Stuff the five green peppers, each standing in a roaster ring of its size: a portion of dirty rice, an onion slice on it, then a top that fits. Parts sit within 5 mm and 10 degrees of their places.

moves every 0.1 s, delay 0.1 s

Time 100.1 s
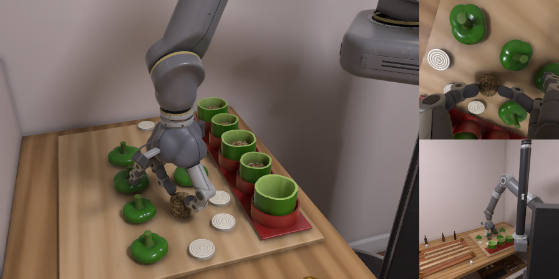C530 R485630418499600501429498570035t500469658i530612667m500527660r470611667e535480445

R509479500500496500500i500493504
R522472499499493499500i500493504r500494503
R535469497499490499500
R543471496500488499500
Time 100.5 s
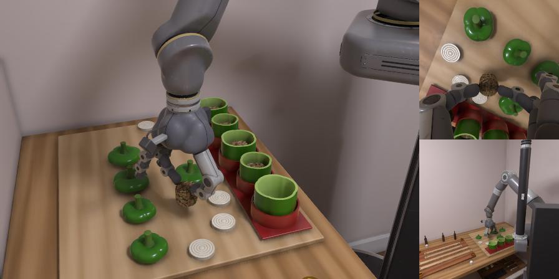C530 R492620418499600500423499564034t500469658i530602673m500527661r470602672e543468449

R547476495500488499500
R549481496500488498500
R550485496500488498500
R550491496499488498500
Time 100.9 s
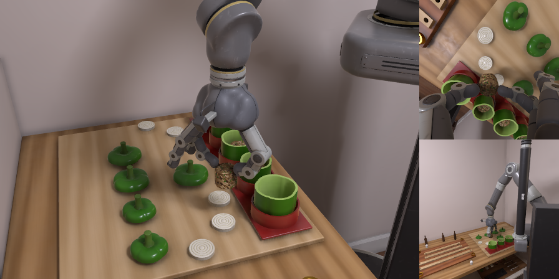C530 R510611416500600500414500551034t500469658i530601674m500527661r470600673e553459451

R548496495499489498500
R535501497500491498500
R522504498500493498500
R510504499
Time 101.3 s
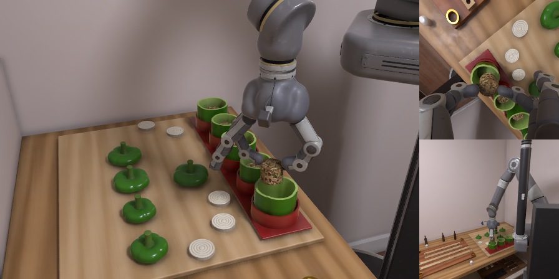C530 R531609414502600499406502534034t500469658i530601674m500527661r470600673e561453451

hold
hold
hold
hold
